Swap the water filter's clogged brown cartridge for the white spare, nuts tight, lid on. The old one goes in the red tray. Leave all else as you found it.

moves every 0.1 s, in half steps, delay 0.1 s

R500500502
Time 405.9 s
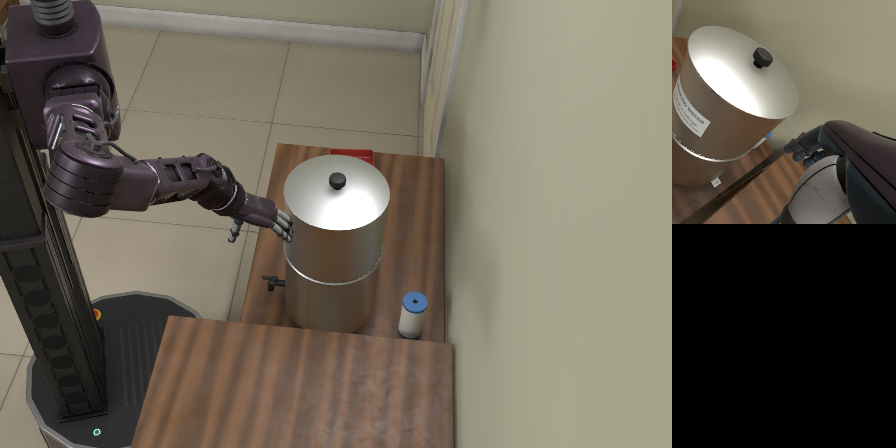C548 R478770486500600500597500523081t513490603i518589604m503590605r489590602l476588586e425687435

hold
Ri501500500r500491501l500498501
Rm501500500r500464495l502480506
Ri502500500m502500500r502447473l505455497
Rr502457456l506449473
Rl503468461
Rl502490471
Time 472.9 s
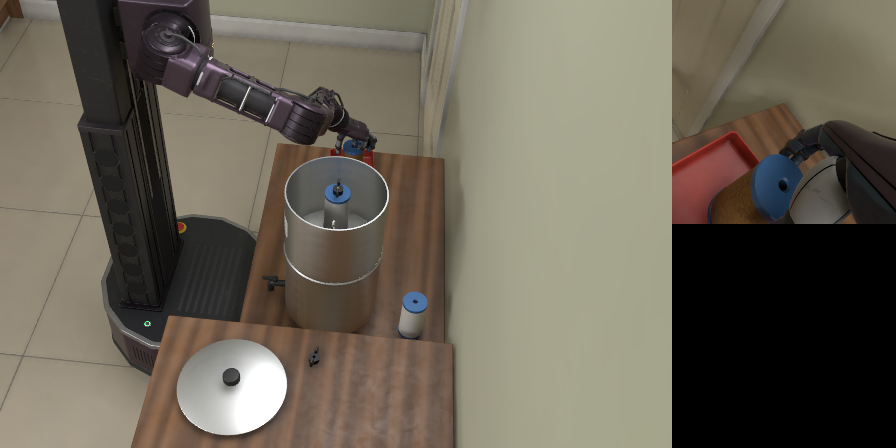C548 R528844627500600500597500524067t512499605i520579605m505579605r491534552l482533547e495766563

R500428500500490500500r500500502
R501402502500486500500l501500501
R501386502498484501500l500500501e516416473
R497382502498482501500r500500501e512408475
R497380502500482500500e507404478
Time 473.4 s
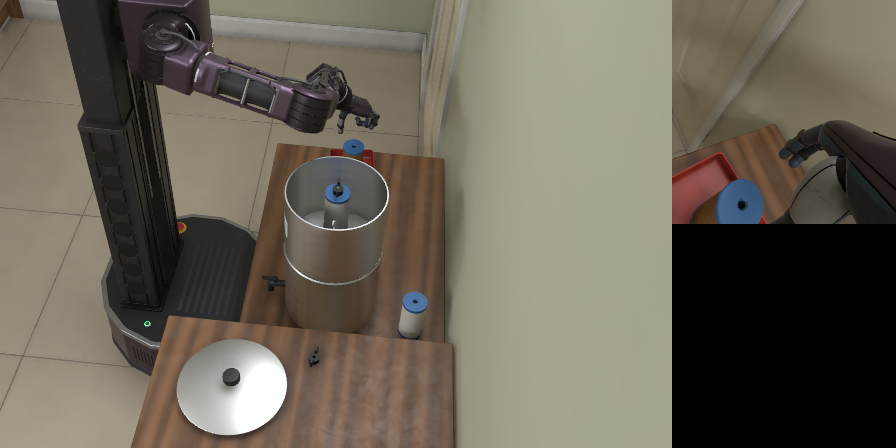C548 R529822627500600500594500534067t512500605i520579605m505579605r492534554l482533550e498754557

R498382501500482500500r500499501
R501382497498480501500
R501382490498478501500
R502384477500476500500e476416456
R503392460501474502500e466420448
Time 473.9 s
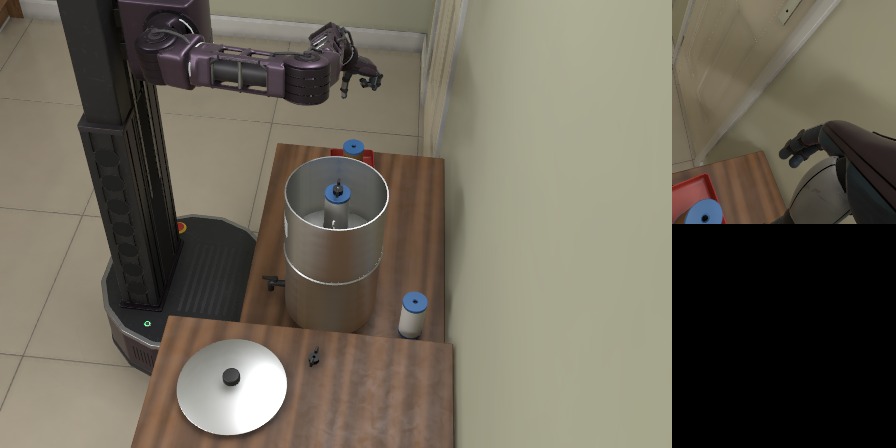C548 R529791625500600500586500550067t512500605i520579605m505579605r492533555l482533550e498730550

R503402443501472502500
R506414425500470500500
R509432408500470500500
R512452397498472501500
R512470390498476501500
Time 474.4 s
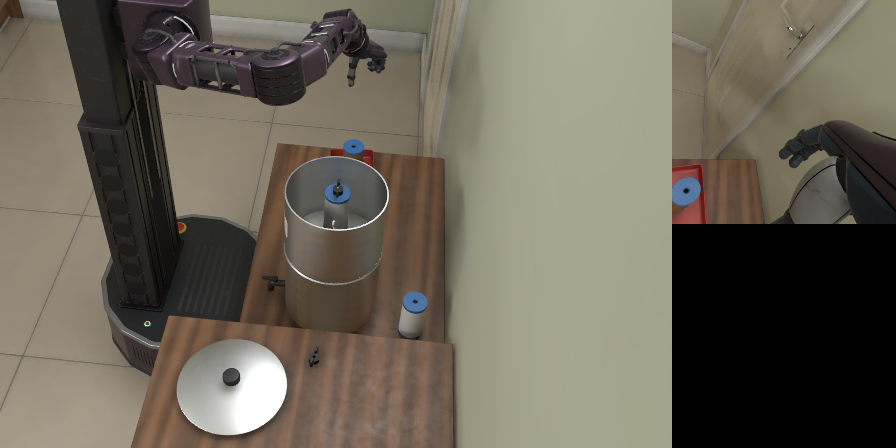C548 R530770607500600500571499570067t512500605i520579605m505579605r492533555l482533550e486716533

R512484387498476501500
R511494385500478500500
R511498385500478500500e453530450
R510500384498478501500e456528457
R511500385498478501500e465526468
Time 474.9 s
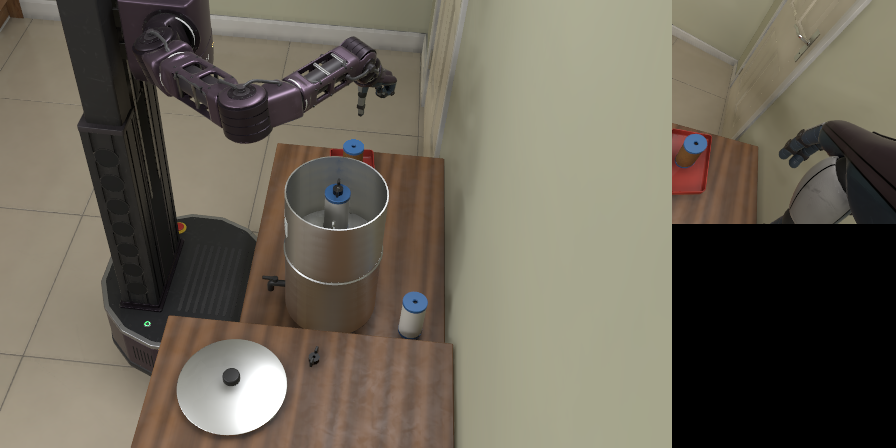C548 R533767577500600501556499583067t512500605i520579605m505579605r492533555l482533550e472723515

R511500385497478499500e472524475
R511500385497478499500e479520483
R509500396500480500500e489512490
R508500416500484500500
R505500445497490499500
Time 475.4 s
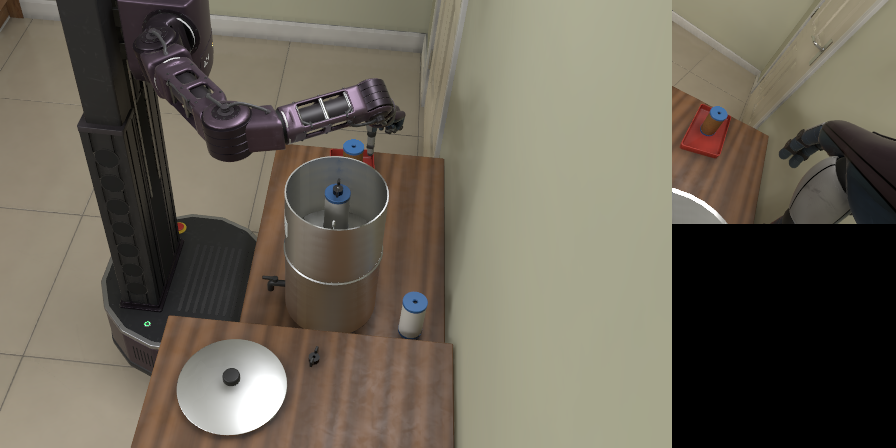C548 R535767548500600501539499592067t512500605i520579605m505579605r492533555l482533550e465729510

R503500475
R501498494497498499500
hold
hold
hold
hold
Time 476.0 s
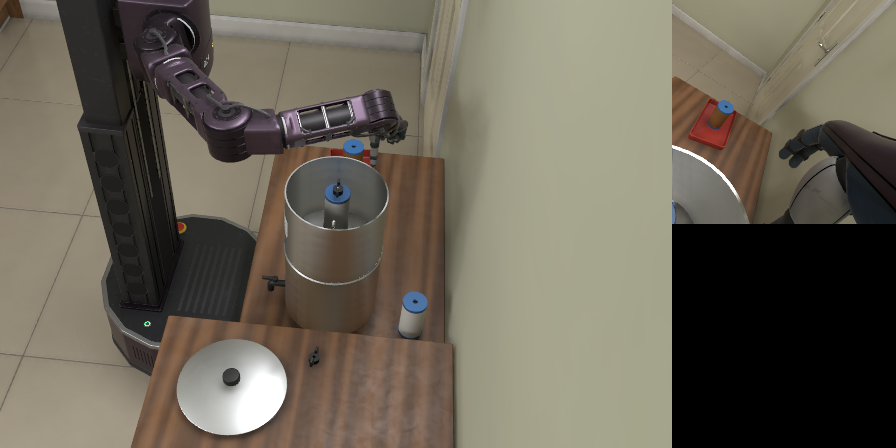C548 R536767543500600500536500593067t512500605i520579605m505579605r492533555l482533550e465729510

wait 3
B502497500
B509489500
B518477500
B526467499
B531459499
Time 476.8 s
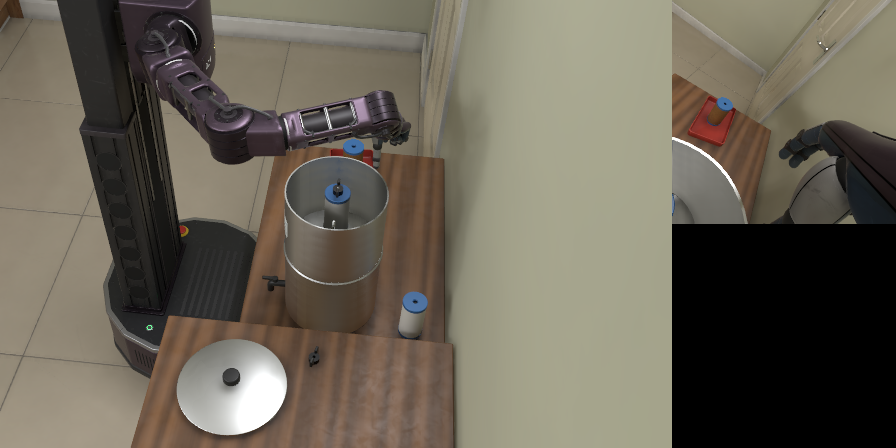C548 R538766539501600499536500593067t512500605i520579605m505579605r492533555l482533550e468729504

B535455499
R499500503 B535455500
B533458500
B529463500
B522472499
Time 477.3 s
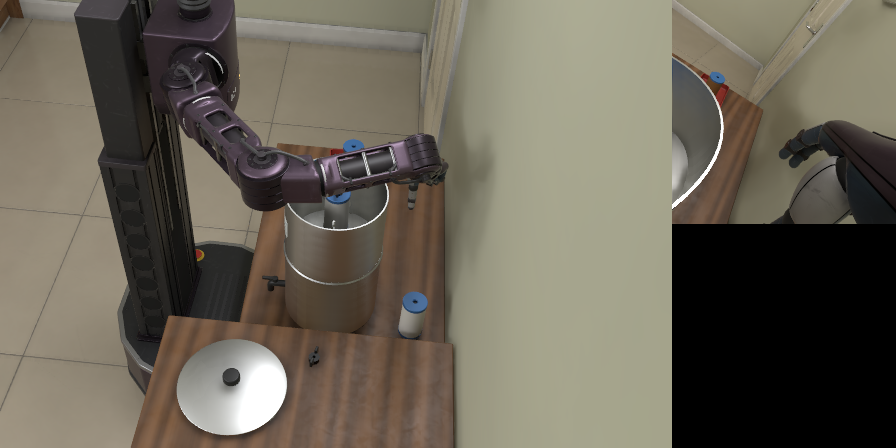C548 R554767512500600500536500593067t512500605i520579605m505579605r492533555l482533550e484729479

B513483499
hold
hold
hold
hold
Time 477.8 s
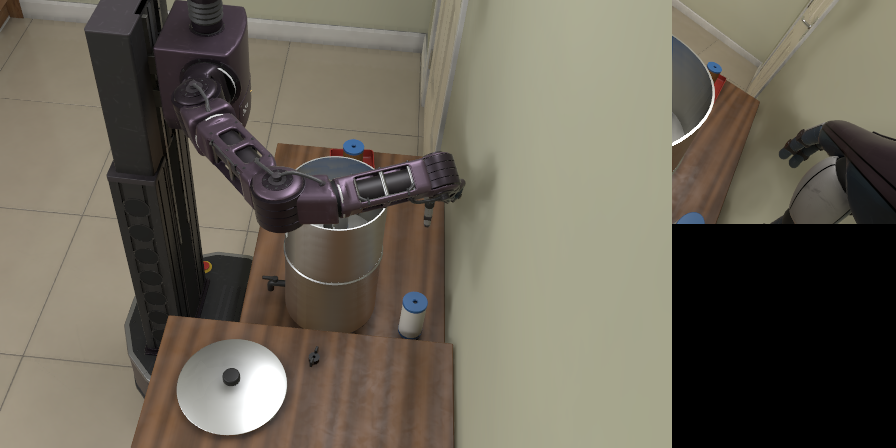C548 R559767503500600500537500593067t512500605i520579605m505579605r492533555l482533550e489729470

hold
hold
hold
hold
R498524504
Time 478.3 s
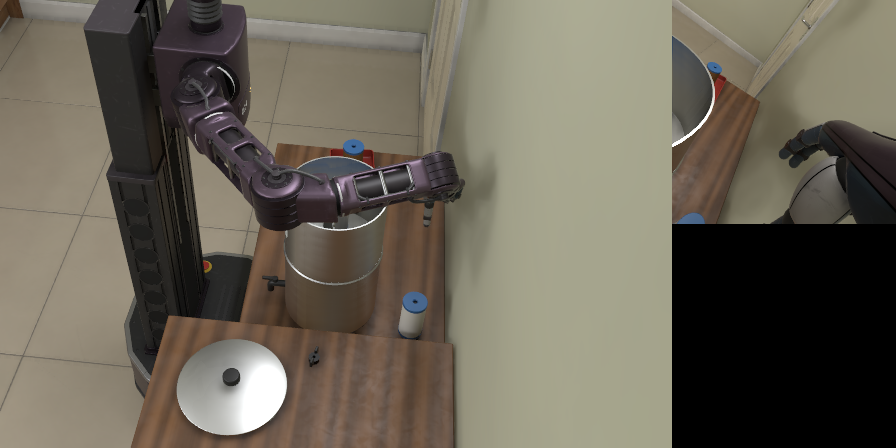C548 R559767503500600500537500593067t512500605i520579605m505579605r492533555l482533550e489729471

R498552504
R499582503
R499598506
R499608506e506540501
R499610506e505540504
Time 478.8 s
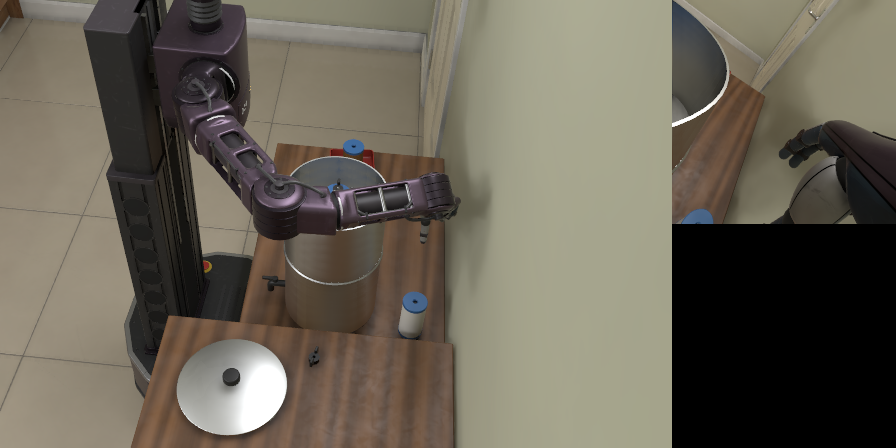C548 R559782504500600500537500593067t512500605i520579605m505579605r492533555l482533550e489736470

R499610503e510546508
R498610501500500500500e507550510
R498612501e513552516
R498608504e515552519
R498592504e512546518
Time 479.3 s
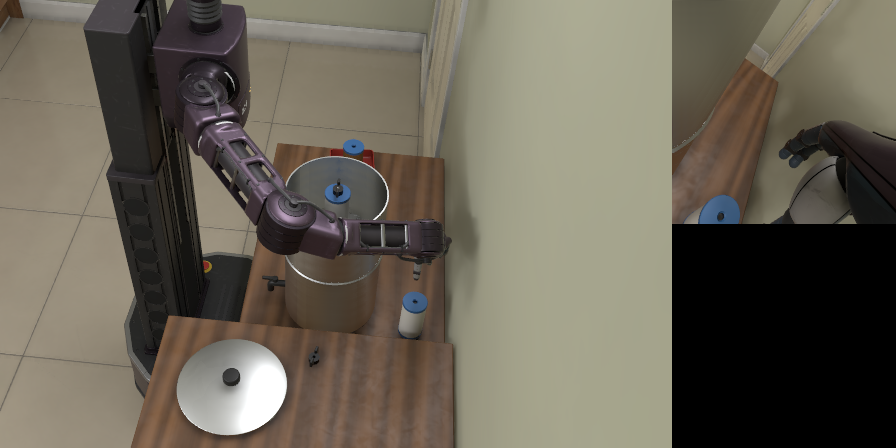C548 R560811504499600500536500593067t512500605i520579605m505579605r492533555l482533550e492748473

R498570501
R498540501
R498516501
hold
hold
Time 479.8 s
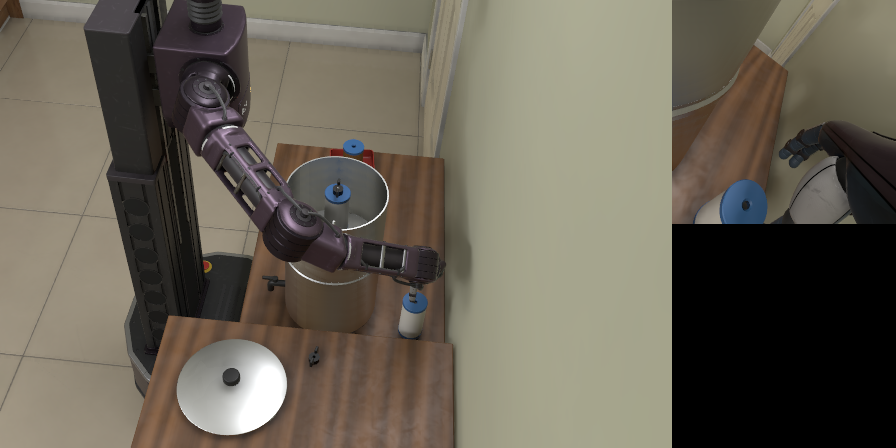C548 R559827504500600500536500593067t512500605i520579605m505579605r492533555l482533550e494756476

hold
hold
R499520503
R501544502
R501562502
R499564503
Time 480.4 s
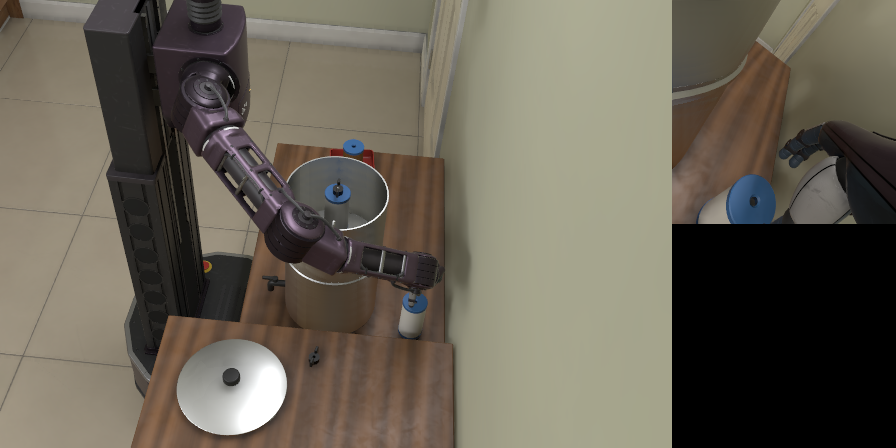C548 R560833504500600500536500593067t512500605i520579605m505579605r492533555l482533550e495759478

R498558501
R498548501
R498528501
hold
hold
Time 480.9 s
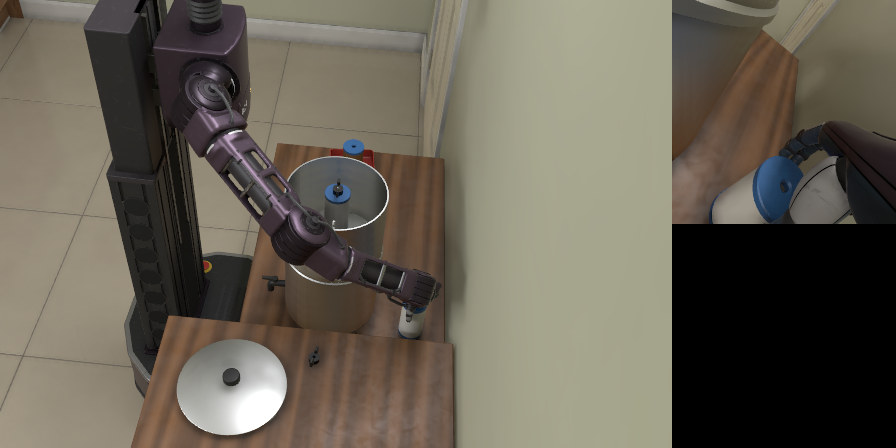C548 R560845504500600500536500593067t512500605i520579605m505579605r492533555l482533550e497768484

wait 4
R500498500
hold
hold
hold
Rt500511500i500488500m500488500
hold
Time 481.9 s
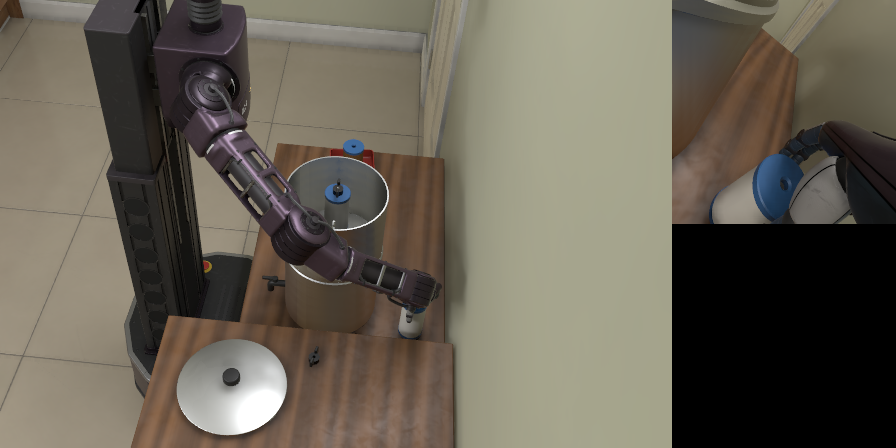C548 R560845504500600500536500593067t512500605i520579605m505579605r492533555l482533550e497768484

Rt500510500i500489500m500488500
Rt500508500i500501500m500495500
Rt501503500i500498500m500499500
R498498501t501509499i499495499m500496499r500500498l501501498
Rt501513498i499491499m500492498
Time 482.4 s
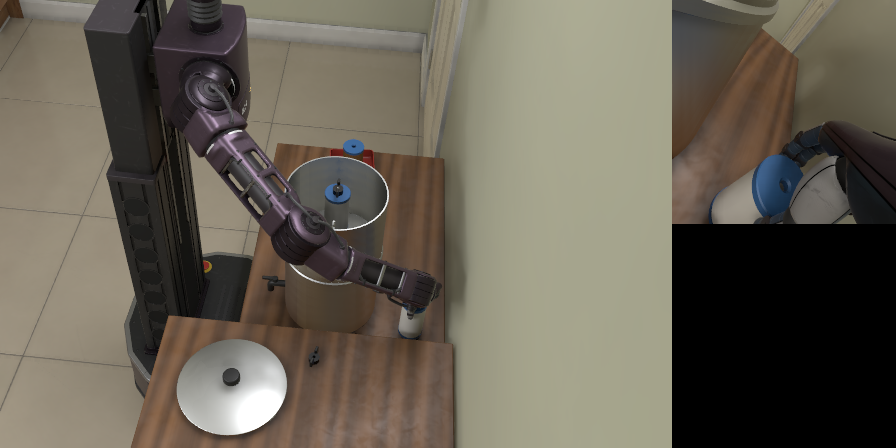C548 R560845504500600500536500593048t512509605i520570606m505569606r492533555l482533550e497768484

Rr500500497
Rt501516498i499490499m500491498l500500498
Rr500500498
Rr500500498l500500498
Rr500500498l500500498
hold
R498492501r500500498l500501498
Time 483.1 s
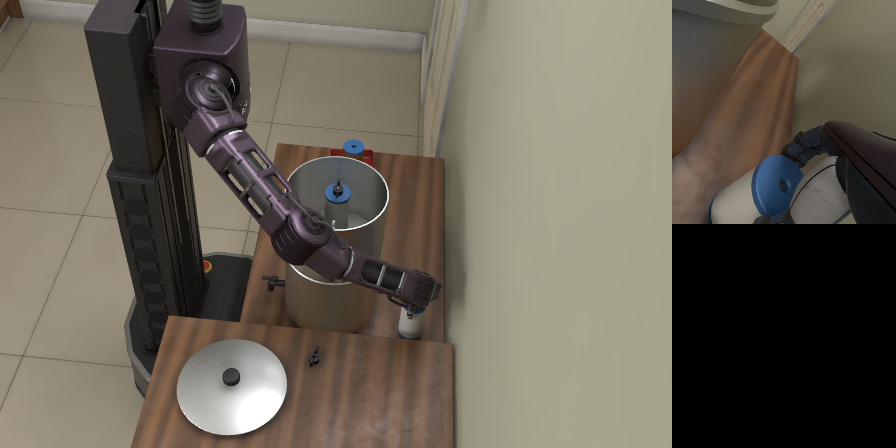C548 R560845504500600500536500593046t513509604i520568605m505568605r492533551l482533546e497768484

R498470501e497476485
R498442501e491458472
R499410503t500516498r500501499l500501499e485442462
R499388503e483434459
R497378502e483434463
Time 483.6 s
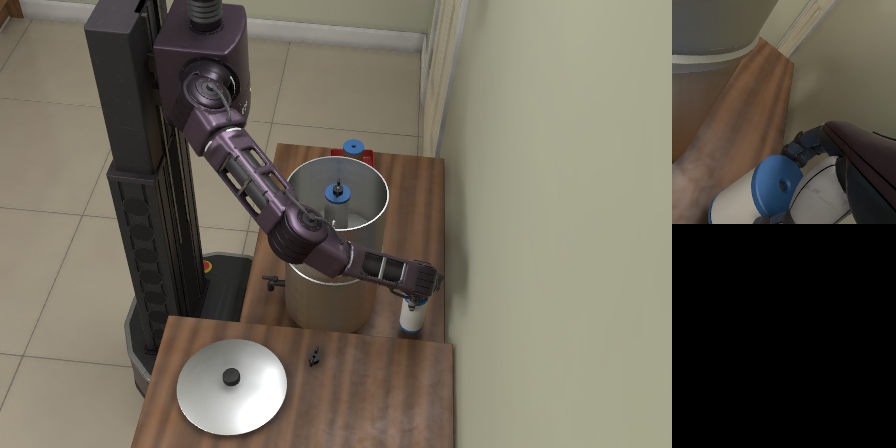C548 R560835504500600500536500593046t513509604i520568605m505568605r492534549l482535544e495760479

R497376502e479436468
R498378501r500501499e485440477
R499380503e486444483
R499378503500504500500e488446486
R499378503500510500500e483448485
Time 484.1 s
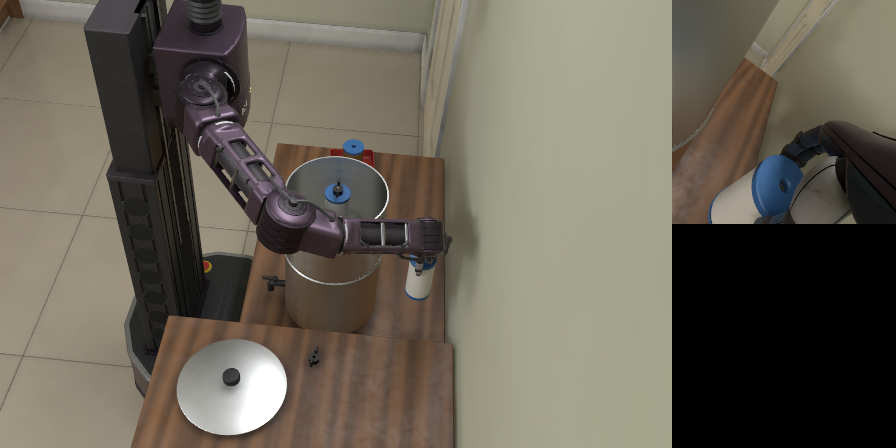C548 R560804504500600500536500593046t512509604i520568605m505568605r492535548l482535543e491744472

R497378502501516502500e482452488
R497378502501520502500r500501499e482452490
R498378504500522500500e484450494
R496380505500524500500e486450497
R492382513500528500500
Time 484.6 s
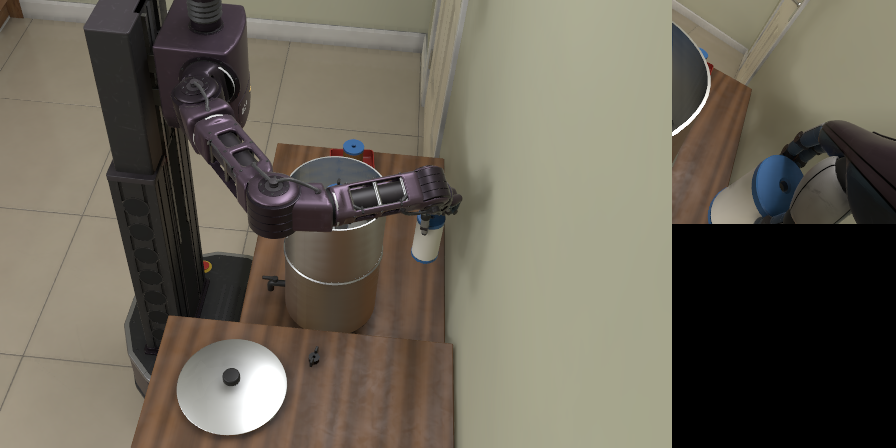C548 R560773504500600500549500587046t512509604i520568605m505568605r492536547l482535543e486731469

R485390522500532500500
R479412530500536500500
R473438539500538500500
R467468548500538500500
R465486552502538499500
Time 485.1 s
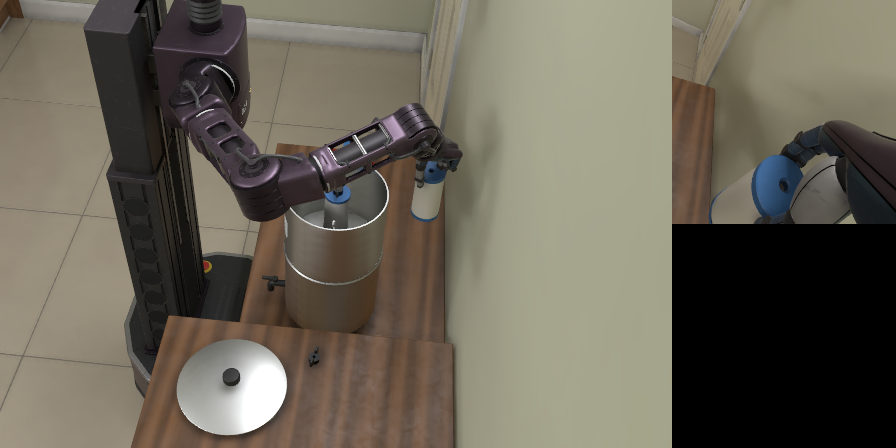C548 R556749509500600500572500569046t512509604i520568605m505568605r492536547l482535543e481721468

R470496546503532501500
R477496534501522502500
R487498520500512500500
R496498508500504500500
hold
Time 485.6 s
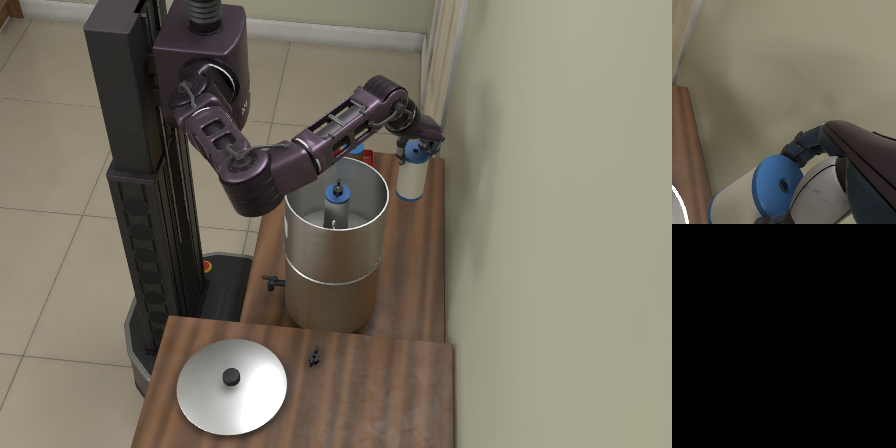C548 R550748519500600500587500550046t512509604i520568605m505568605r492536547l482535543e478718467

hold
R498498504
B498502495
B491508482
B481516465
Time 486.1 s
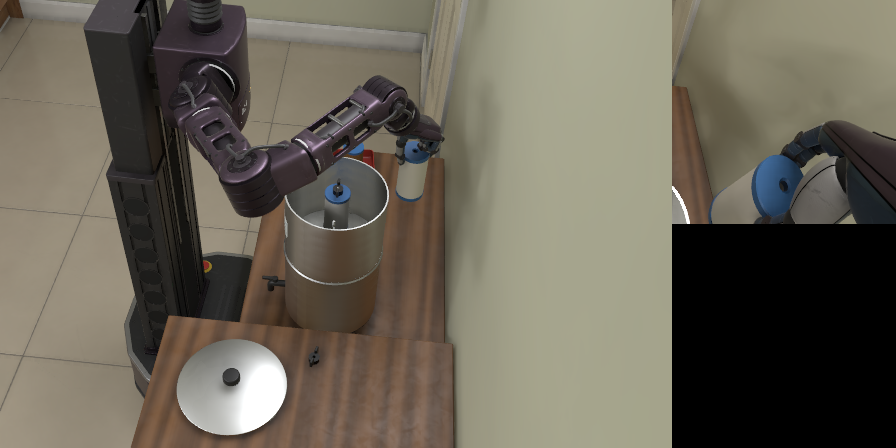C548 R550748518500600500587500549046t512509604i520568605m505568605r492536547l482535543e478718467

B474524450
B470528442
B469529440
B472525446
B478520456
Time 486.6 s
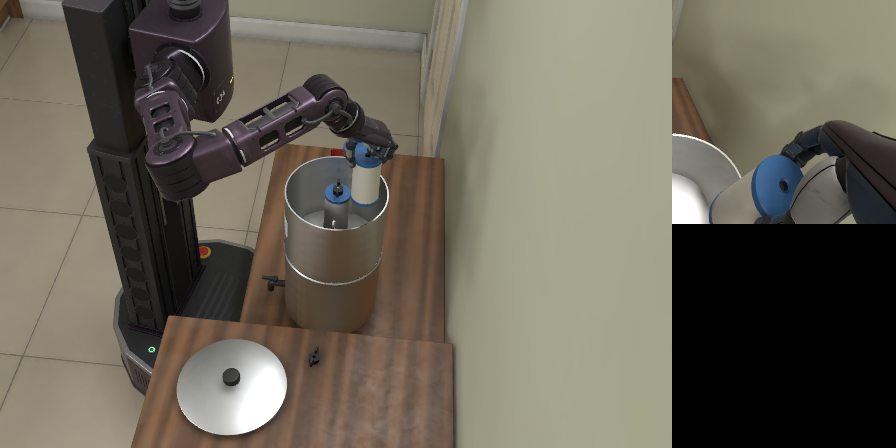C548 R524747514500600500595500533046t512509604i520568605m505568605r492536547l482535543e445718476

B487512474
hold
hold
hold
hold
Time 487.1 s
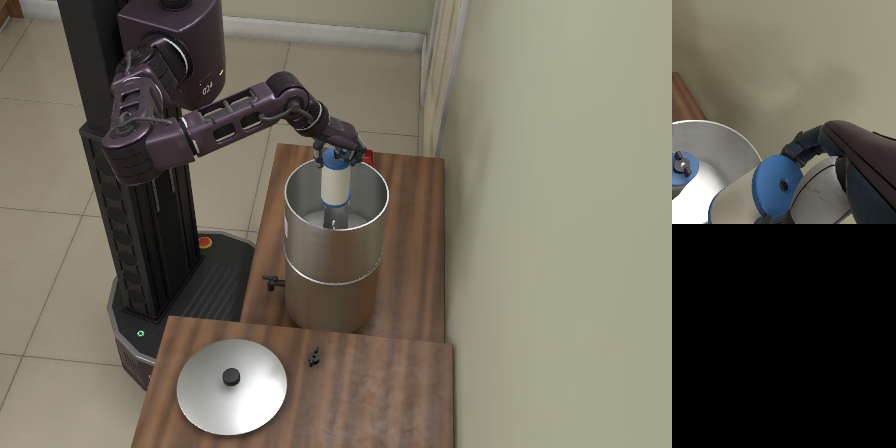C548 R513748512500600500597500524046t512509604i520568605m505568605r492536547l482535543e431718482

hold
hold
hold
hold
R497520503
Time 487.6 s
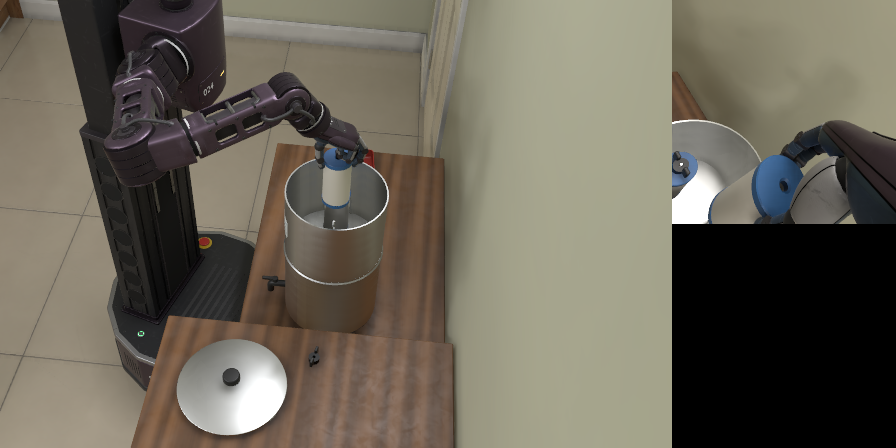C548 R514748512500600500597500524046t512509604i520568605m505568605r492536547l482535543e431718482

R496544505
R496558502
R499554502
R499536502
R499516504
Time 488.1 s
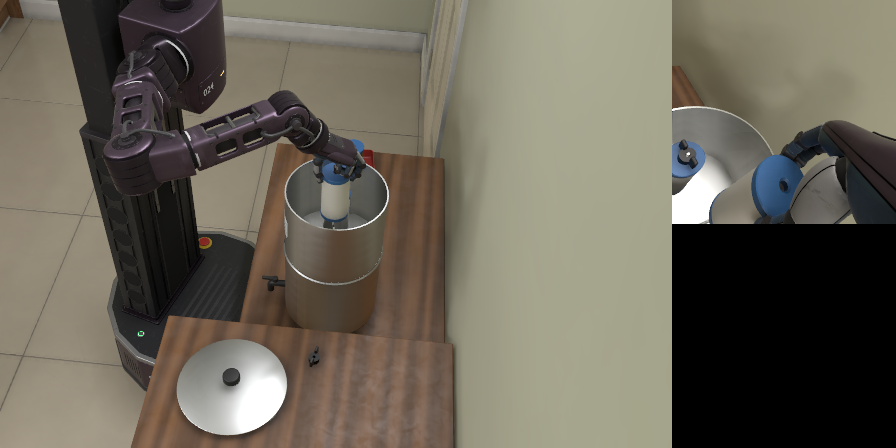C548 R513758512500600500597500524046t512509604i520568605m505568605r492536547l482535543e430723481

hold
hold
hold
R500508503
R500518503
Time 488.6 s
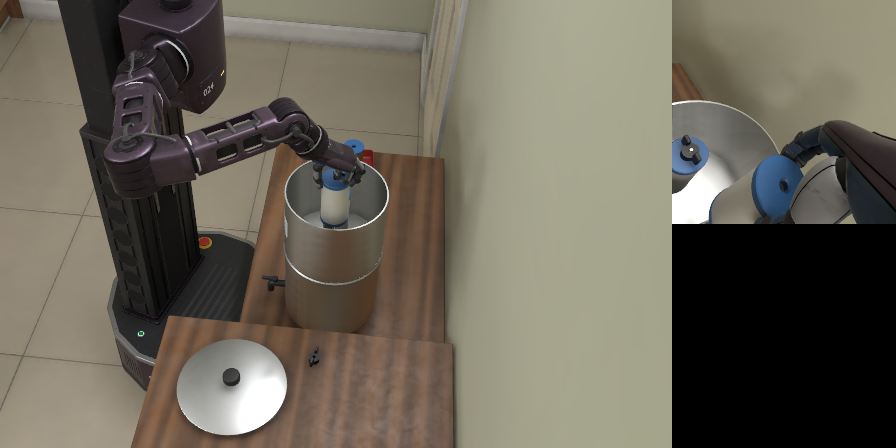C548 R513761512500600500597500524046t512509604i520568605m505568605r492536547l482535543e430724480

R500522503
R500518503
R500510503
hold
hold
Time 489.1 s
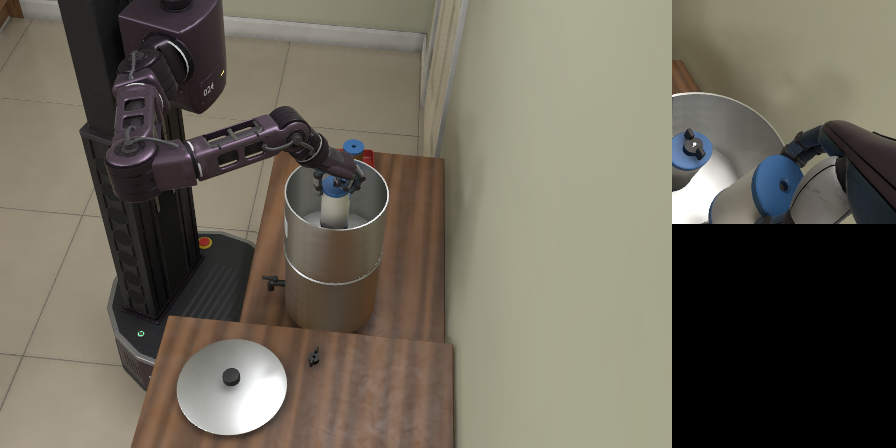C548 R513766512500600500597500524046t512509604i520568605m505568605r492536547l482535543e430725480

hold
R500520503
R500546503
R499570502e495520496
R497580503e500522497
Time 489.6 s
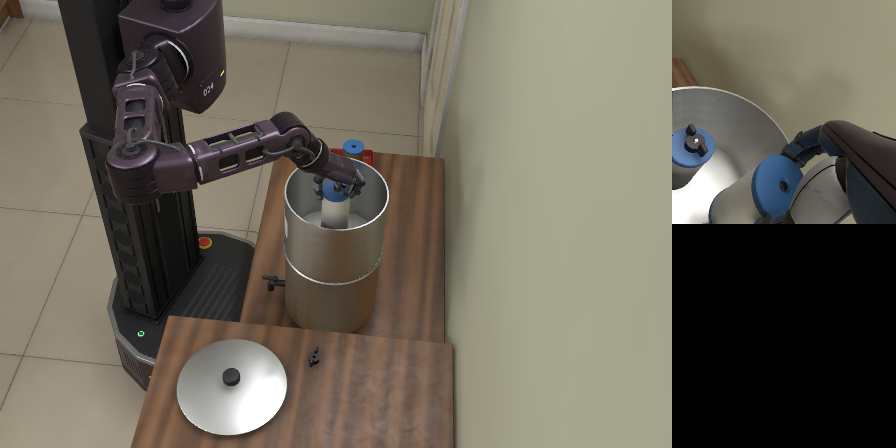C548 R514770512500600500597500524046t512509604i520568605m505568605r492536547l482535543e430727480

R497578503e504526498
R497572503e504524498
R500558503
R500544503
R500532503
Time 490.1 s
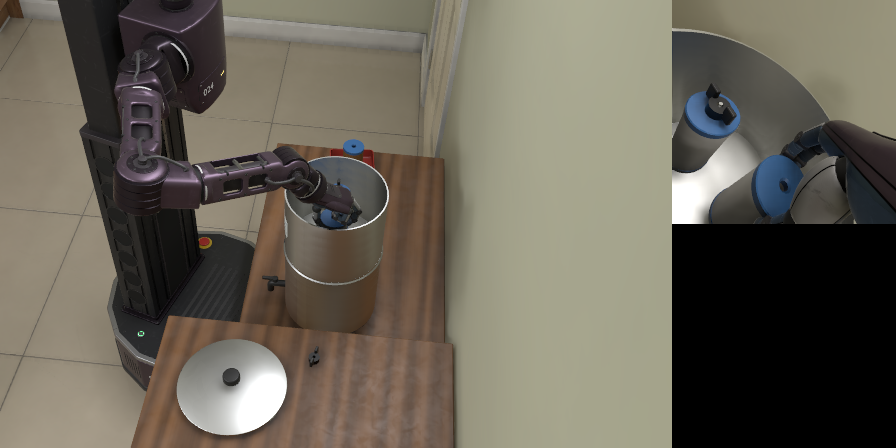C548 R513790512500600500597500524046t512509604i520568605m505568605r492536547l482535543e431733480

R499522502
R497510503
R497502503
Rt502516498
hold
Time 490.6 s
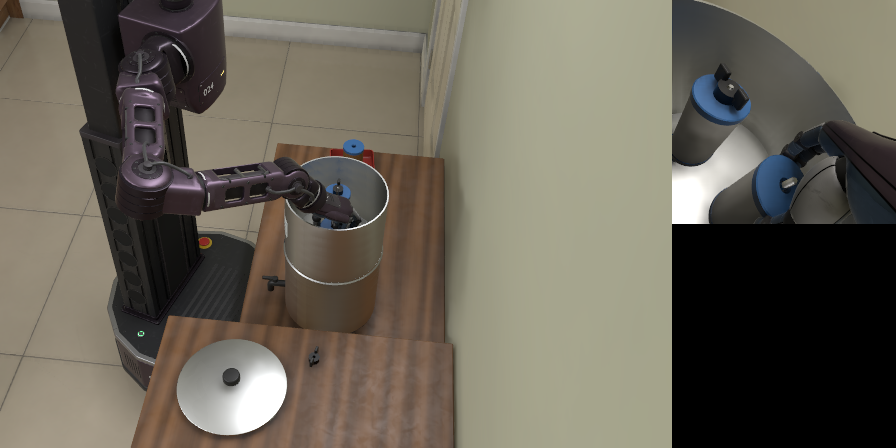C548 R513795512500600500597500524046t512509604i520568605m505568605r492536547l482535543e432735480

hold
R500500503t501508500i500496500m500496500
R500498503t499500500i500499500m500500501
Rt500498500i500502500m500502500
R500496503t500496500i500504500m500504500
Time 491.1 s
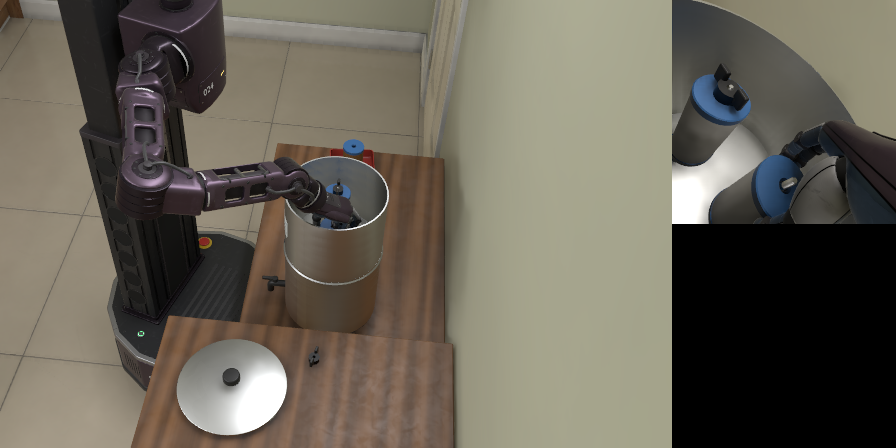C548 R514795512500600500597500524048t512508604i520568605m505569606r492536547l482535543e432735480

Rt500493500i500509500m500508499r500500501l500500501
R499492502i500507500r500497503l500498504
R497476503t500497500r500498505l500499503
R497456503t501500500r500499503l501499504
R499446502r500500502l501499503
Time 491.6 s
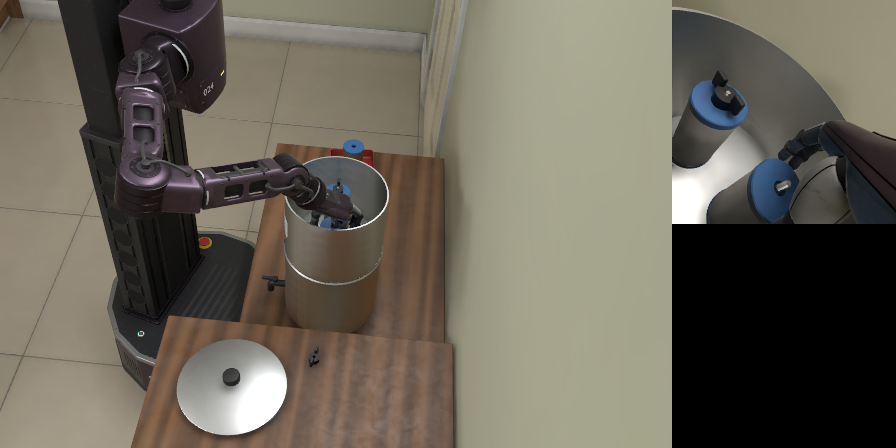C548 R513791512500600500597500524063t512501605i520577605m505577605r492534551l481534546e431734479

R499448502r500501503
R500468503l500499502
R500486503r500500503
Rl500500501
hold
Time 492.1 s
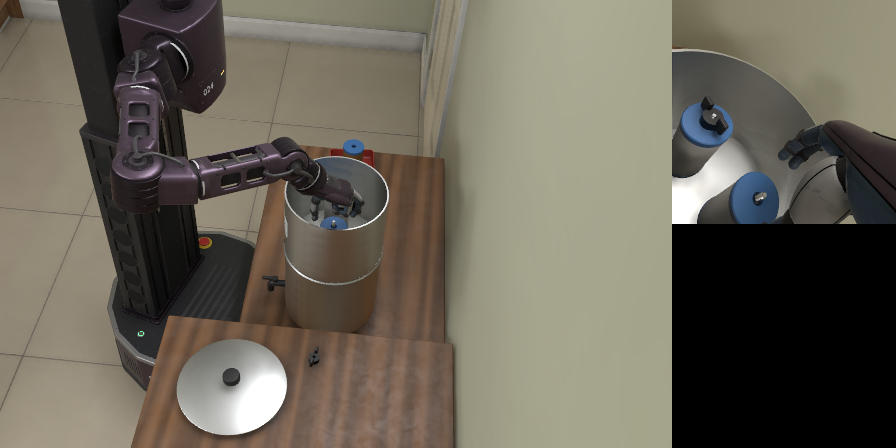C548 R513783512500600500597500524063t513502605i520577605m505577605r492534555l482532550e430731479

hold
hold
hold
R500502503
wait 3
R500472503t500512500i500488500m500488500
R498444499500502500500
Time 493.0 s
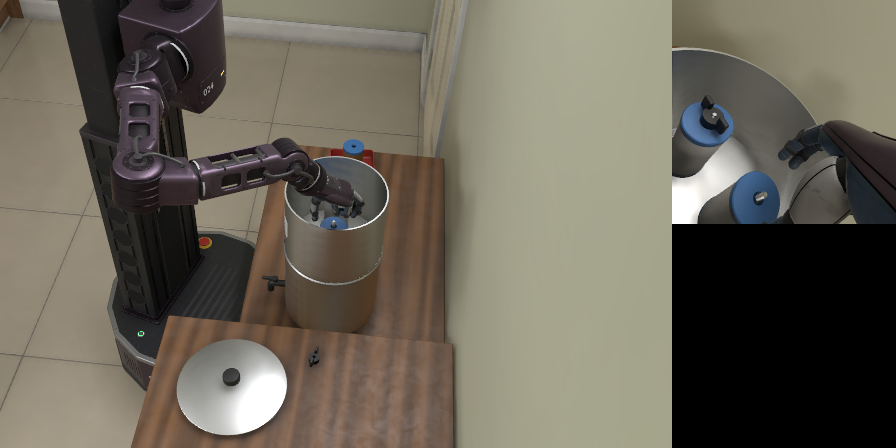C548 R513783512500600500597500524063t513502604i520577605m505577605r492534555l482533550e430731479

R494428476500506500500t500511500i500489500m500488500
R491430450500512500500t500504500i500498500m500498500e473478500
R489456419500518500500t501517497i499492499m500492498r500500499l500500498
R484488399500522500500t500501500i500498500m500499500r499500500l501500500
R484516391499526502500t501516496i499489498m500490498r500500499l500500499
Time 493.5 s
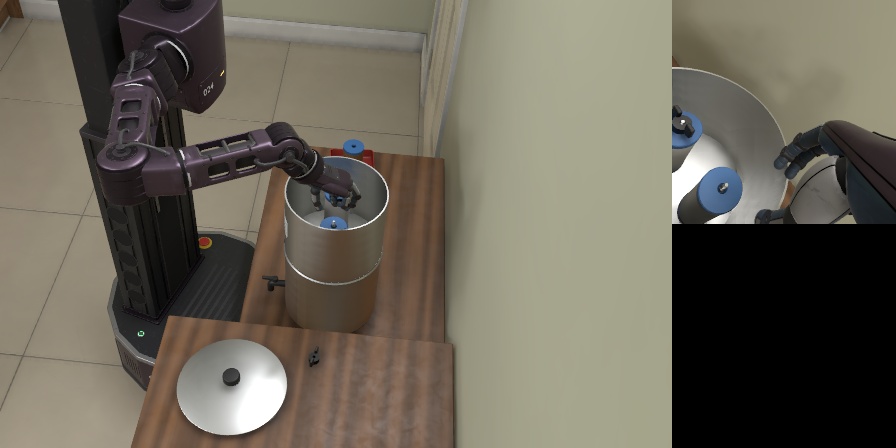C548 R512769502500600501599500517034t513517604i520563605m505563605r492534555l482533550e425727479

R484530393497528500500t499495501i500502500m500502501r500500501l500500501
R486548400497530500500
R485562407498532499500
R489580421500528500500
R490594435500524500500e500518500
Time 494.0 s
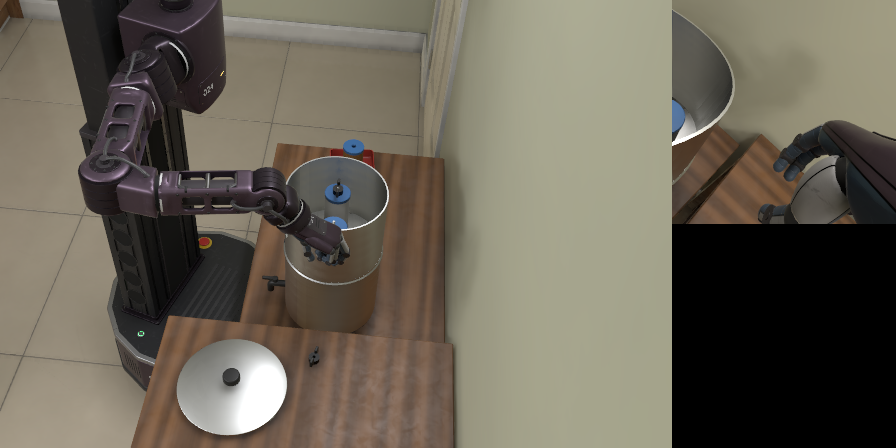C548 R507778475500600500600500492031t512518604i520562605m505562605r492534555l482533550e417733479

R494604455497520500500e513520498
R497610470497518500500e517522499
R498614485498516499500e523528501
R498614493498516499500e534530500
R500600500500512500500
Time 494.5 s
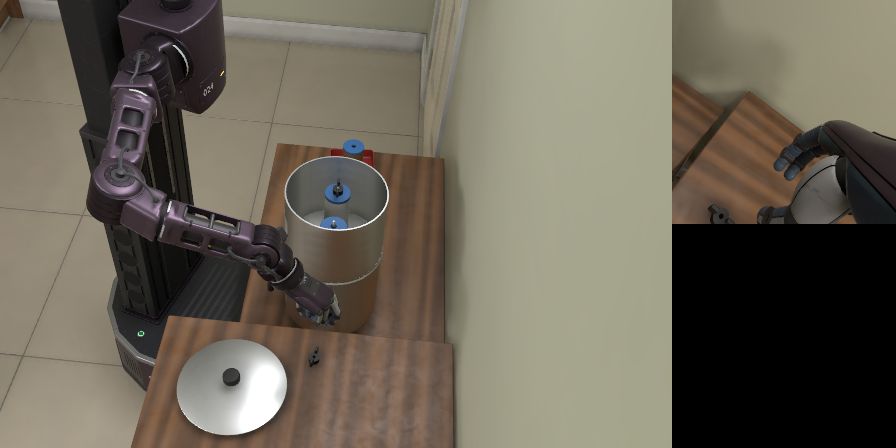C548 R505805463500600500597500474033t512517605i520562605m505562605r492534556l482533550e421738479

R502576504500508500500
R500546506498506499500
R499518504
R499502504
hold
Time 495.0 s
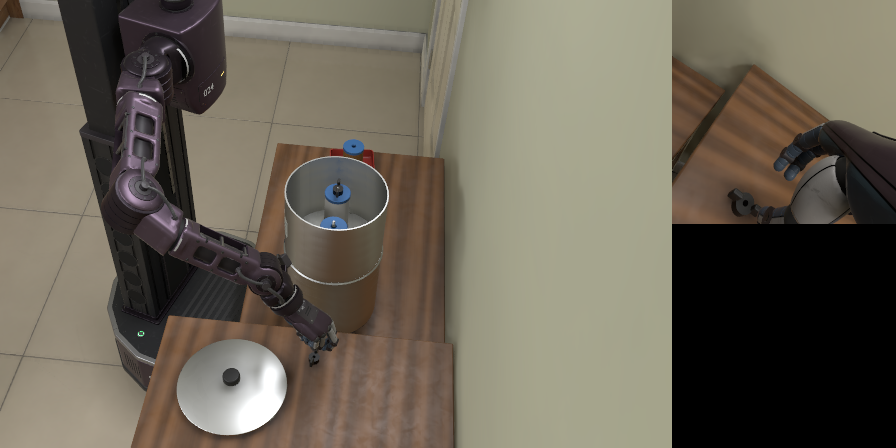C548 R505822463500600500594500467033t512517605i520562605m505562605r492534556l482533550e426744479

hold
R500522503500498500500
R500544503
R500554503
R499550502
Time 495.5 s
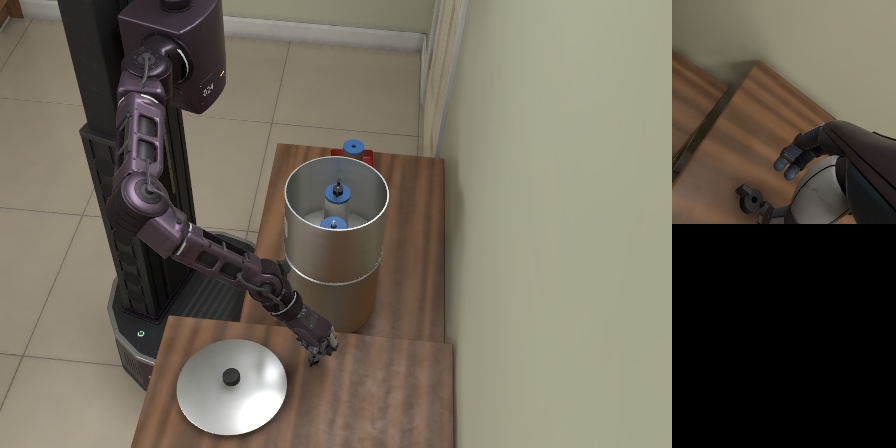C548 R505827463500600500595500468033t512517605i520562605m505562605r492534556l482533550e428746479

R497546503
R500538503
R500522503
hold
hold
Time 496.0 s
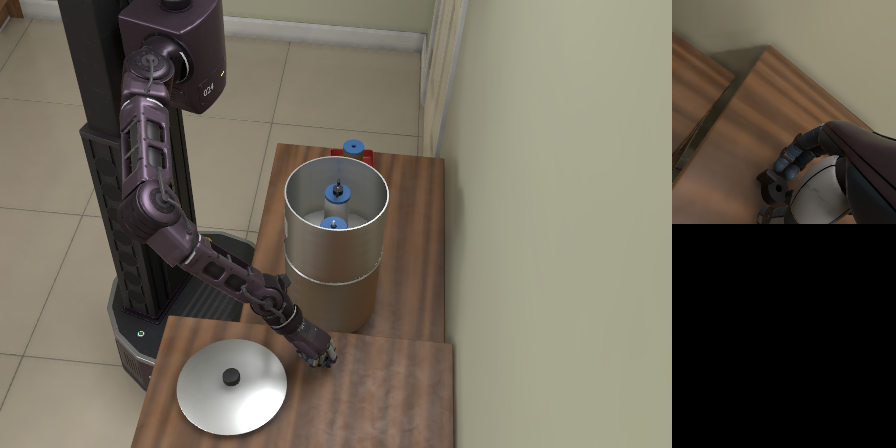C548 R505837463500600500595500468033t512517605i520562605m505562605r492534556l482533550e432751481

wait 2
Rt500506500i500496500m500496500
hold
Ri500496500m500496500
Rt500505500i500496500m500496500
Ri500496500m500496500
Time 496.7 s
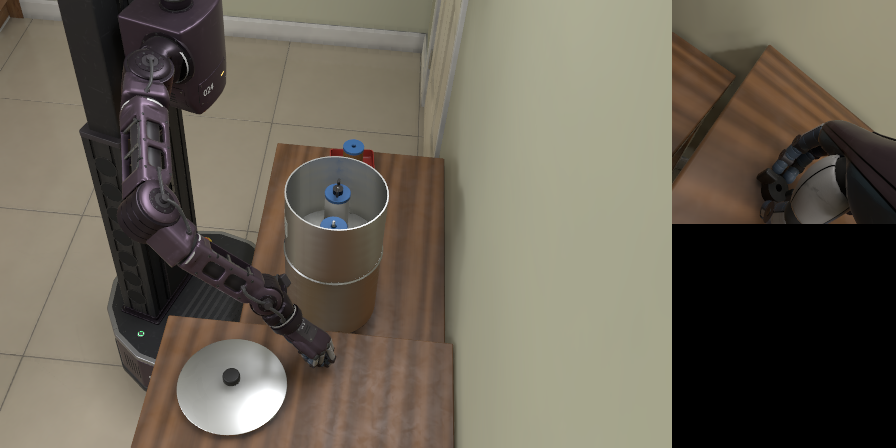C548 R505837463500600500595500468024t512522605i520559605m505559605r492534556l482533550e432751481

Rt500504500i500496500m500496500
Rt500505500i500496500m500496500
Rt501500500i500501500m500495500
Rt501504499i500499500m500499500
Rt501509497i499496499m500498498r500500499l500500499
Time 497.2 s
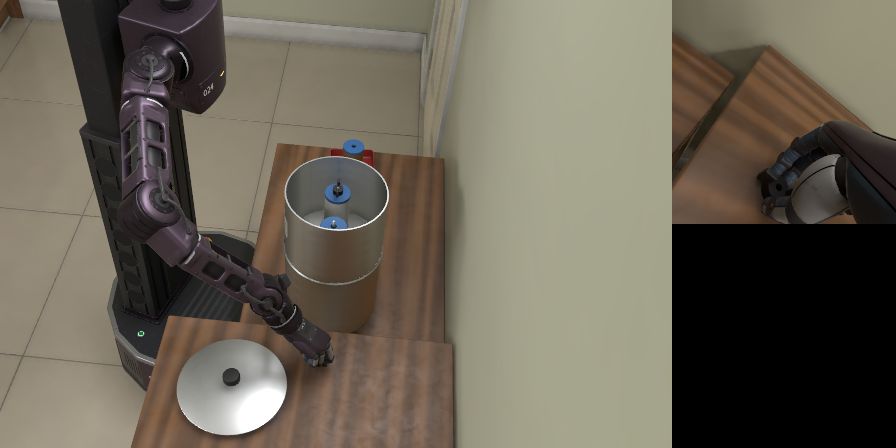C548 R505837463500600500595500468017t513525605i520555605m505553606r492534556l482533550e432751481

Rt500512497m500497498r500500497l501500498
Rt500508498
Rt500509498i500495499l501500498
Rr500500498l501500498
Rt501509497r500500498
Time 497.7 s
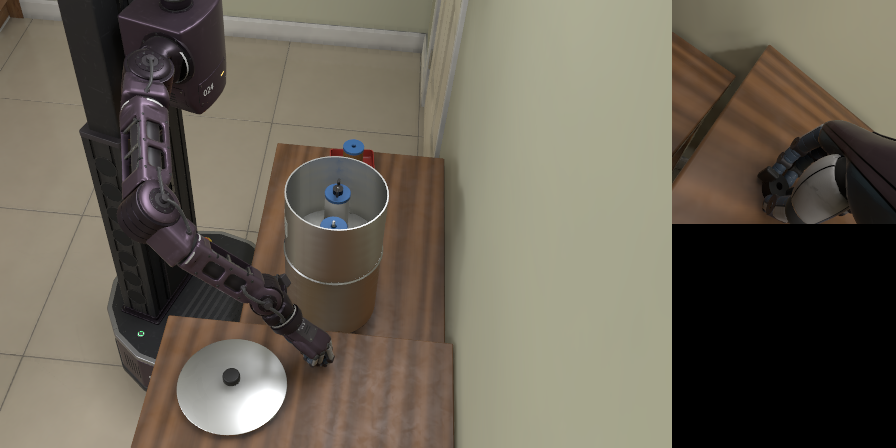C548 R505837463500600500595500467015t513527605i520555605m505554605r492534553l483533548e432751481

Rm500495498r500500498l500500498
R500484503500496500500t501510497r500500498l500500498
R500460503500494500500i499495498r500500498
R499430502500490500500r500500498l500501498
R497406503500488500500
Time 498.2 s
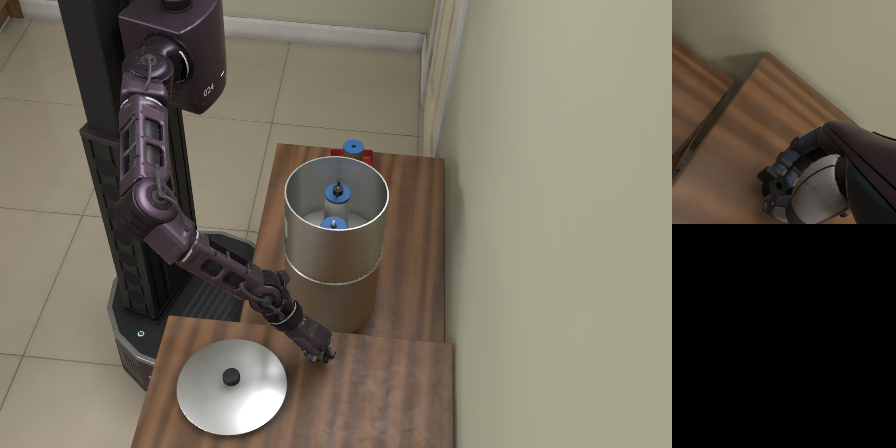C548 R505832463500600500595500470015t513527604i520555605m505554605r492534550l483533545e431749480

R499390504500484500500t501511496m500495498r499501498e461450493
R500386506500484500500t501512496i499494499m500494498l500501499e463454494
R501384508500482500500
R501386514502482501500i499493498r500501499
R503388524502480501500l500501500
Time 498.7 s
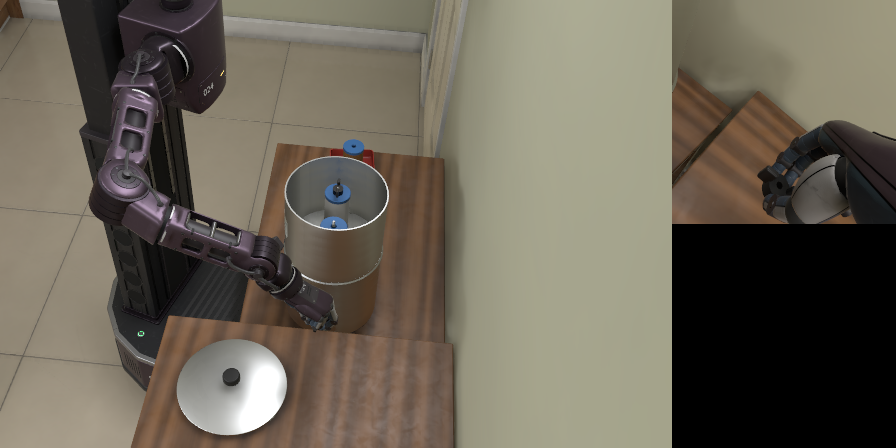C548 R505804464500600500599500484014t513528604i520555605m505554605r491534547l482534543e421738479

R505390536500480500500
R508396549500478500500
R510404565499474502500
R513420580500470503500
R515436593500466500500e517476502
